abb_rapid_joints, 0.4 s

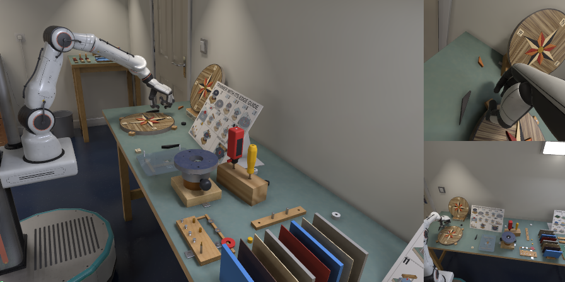R joints -20 18 99 -41 41 41, 689 181 858, -2 1 -100, 98 -18 -2, 11, tips 24 44 155, 25 90 157, 9 62 105, -14 57 94, -31 56 84. Torso joints 360. Base. Camera 141 -1448 1434, 44 80 -41, 89 -46 4
MoveAbsJ [-20.0,18.1,99.0,-41.0,40.6,40.9], vmax, fine, tool0;
g_MoveTo 11.1;
Set_thumb [24.3,43.6,154.7];
Set_index [24.7,90.1,156.5];
Set_middle [8.8,61.8,105.2];
Set_ring [-13.7,57.4,93.7];
Set_little [-30.6,55.8,84.2];
Set_torso [359.8];
Set_base [0.0,0.0,0.0];

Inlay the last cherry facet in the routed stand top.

MoveAbsJ [-26.7,36.0,73.4,-58.2,63.4,59.8], vmax, fine, tool0;
g_MoveTo 11.6;
Set_thumb [24.2,43.5,154.8];
Set_index [24.6,89.6,156.3];
Set_middle [8.5,62.2,104.9];
Set_ring [-13.7,57.4,92.9];
Set_little [-30.3,55.8,83.8];
Set_base [0.1,-0.1,0.0];
